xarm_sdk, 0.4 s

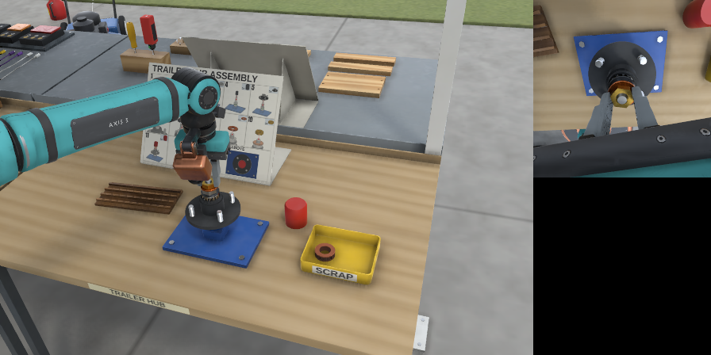R 603 -211 177, 0 0 -100, 23 -97 0, 29. Base. Camera -200 -740 863, 73 35 -59, 39 -92 -6
arm.set_servo_cartesian([603.4, -211.5, 176.8, 180.0, -0.1, 13.1])
arm.set_gripper_position(221)
base.move(0.0, 0.0, 0.0)

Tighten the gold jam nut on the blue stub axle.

arm.set_servo_cartesian([603.6, -211.6, 177.0, 180.0, 0.0, 11.6])
arm.set_gripper_position(530)
base.move(0.0, 0.1, 0.0)
